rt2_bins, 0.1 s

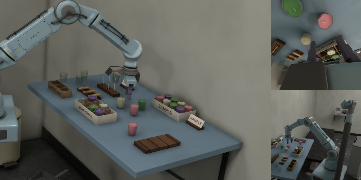R 655 -16 95, 0 0 -100, -19 -98 0, 50. Base. Camera 20 -1760 806, 34 87 -35, 94 -32 11

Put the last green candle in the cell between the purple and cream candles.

0 143 136 129 128 128 137 67 128 128 128
